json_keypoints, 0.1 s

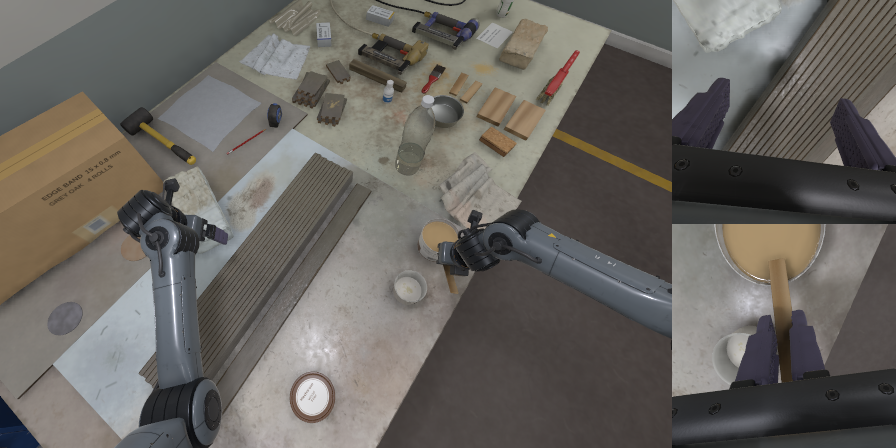R 515 -288 145, 26 -3 -97, -14 -99 0, 17. L 548 326 207, 19 -13 -97, -8 -99 12, 94. Base. Head 0 64. Camera 222 0 950, 44 0 -90, 0 -100 0
{"right": {"points": [483.5, -284.3, 261.0, 517.1, -270.3, 145.2, 512.0, -306.6, 145.1]}, "left": {"points": [525.0, 342.2, 323.5, 543.3, 270.1, 213.4, 552.8, 382.9, 200.1]}, "base": [0.0, 0.0, 0.000], "head": [0.000, 1.116]}

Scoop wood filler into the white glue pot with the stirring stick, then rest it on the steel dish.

{"right": {"points": [500.9, -286.0, 249.8, 531.5, -280.1, 133.4, 528.8, -300.1, 133.5]}, "left": {"points": [524.8, 342.2, 323.4, 543.1, 270.0, 213.4, 552.6, 382.8, 200.0]}, "base": [-0.2, 0.1, 0.000], "head": [0.002, 1.116]}
